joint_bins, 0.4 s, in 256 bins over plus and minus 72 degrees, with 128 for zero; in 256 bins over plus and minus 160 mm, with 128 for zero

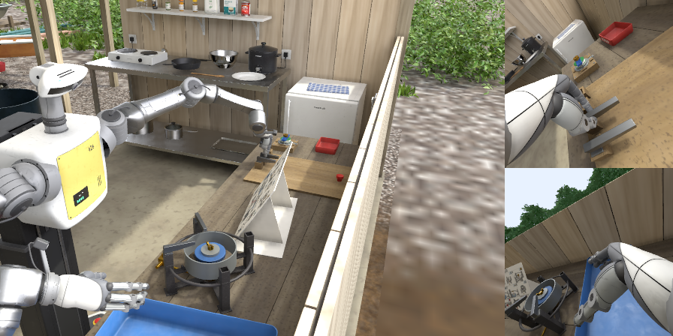R joints -37 76 29 122 -59 30 -154, 437 -354 251, 20 84 -50, 97 -24 0, 104, tips 9 -10 133, 25 113 135, 7 113 135, -11 113 131. L joints 77 84 -119 46 -84 47 -110, 553 826 70, 0 0 -100, -12 -99 0, 1, tips 17 -38 133, 17 -63 134, 7 -47 79, -11 -43 71. Torso joints 713. Base. Camera 882 -1023 933, -19 87 -45, 97 22 3

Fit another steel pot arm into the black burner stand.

128 128 128 128 128 128 128 254 128 128 128 128 128 128 128 128 128 128 128 128 127 127 128 127 129 128 128 19 127 139 131 125 116 131 128 128 131 128 128 131 128 128 128 128
